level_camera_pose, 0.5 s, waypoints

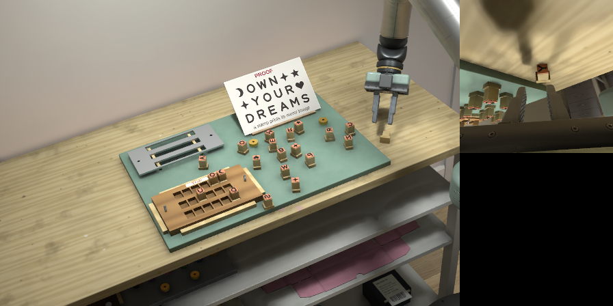R 285 1053 1442, -23 74 -64, 94 -1 -35, 30. Base. Camera 1107, -7 61 79, 99 12 0
R571763610477574436594499465030 B500500500

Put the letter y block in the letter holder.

R576766614476573436594500466030
